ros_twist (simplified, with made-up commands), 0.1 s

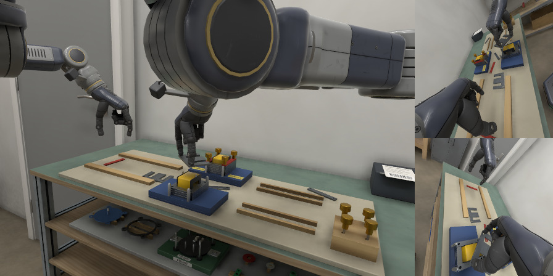R 394 7 130, 3 -1 -100, 63 78 1, 42, tips 15 8 125, 16 86 126, 6 45 63, -10 42 56, -22 42 51. L 433 289 144, 0 -1 -100, -56 83 0, 46, tips 15 -5 125, 15 -88 125, 6 -44 74, -10 -40 66, -22 -39 60. Base. Camera -157 -336 329, 86 45 -23, 47 -88 4

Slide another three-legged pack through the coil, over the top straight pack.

right_twist: {linear: {x: 0.011, y: 0.142, z: -0.035}, angular: {x: 0.07, y: 0.06, z: -1.61}}
right_gripper: {position: 0.027}
right_thumb: {thumb_x: 0.000, thumb_y: 0.000, thumb_z: 0.000}
right_index: {index_x: 0.000, index_y: 0.000, index_z: 0.000}
right_middle: {middle_x: 0.000, middle_y: 0.000, middle_z: 0.000}
right_ring: {ring_x: 0.000, ring_y: 0.000, ring_z: 0.000}
right_little: {little_x: 0.000, little_y: 0.000, little_z: 0.000}
left_twist: {linear: {x: 0.010, y: 0.033, z: 0.001}, angular: {x: -0.01, y: 0.00, z: 0.32}}
left_gripper: {position: 0.045}
left_thumb: {thumb_x: 0.000, thumb_y: 0.000, thumb_z: 0.000}
left_index: {index_x: 0.000, index_y: 0.000, index_z: 0.000}
left_middle: {middle_x: 0.000, middle_y: 0.000, middle_z: 0.000}
left_ring: {ring_x: 0.000, ring_y: 0.000, ring_z: 0.000}
left_little: {little_x: 0.000, little_y: 0.000, little_z: 0.000}
cmd_vel: {linear: {x: 0.000, y: 0.000}, angular: {z: 0.00}}
